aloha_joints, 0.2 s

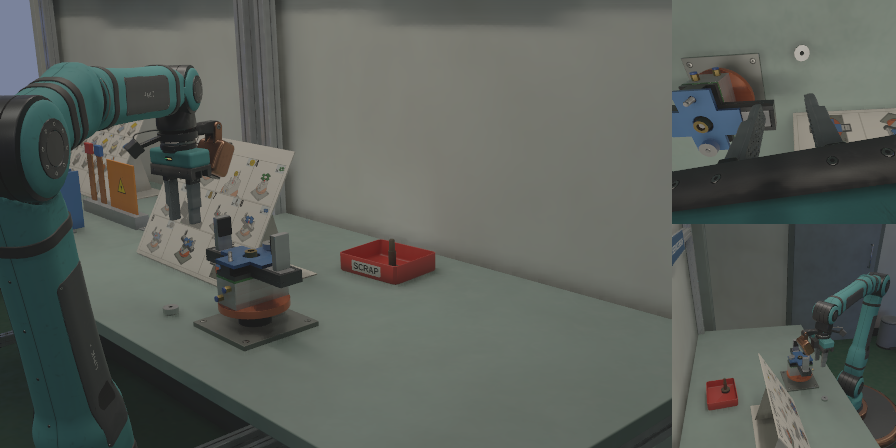R joints -40 -19 114 0 86 30, 366 251 191, 0 -1 -100, -17 99 -1, 44. Camera -416 -1111 584, 62 74 -26, 76 -65 -4
[-0.692, -0.340, 1.993, -0.007, 1.493, 0.525, 0.40]

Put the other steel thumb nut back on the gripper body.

[-0.745, -0.336, 2.052, -0.001, 1.425, 0.019, 0.40]
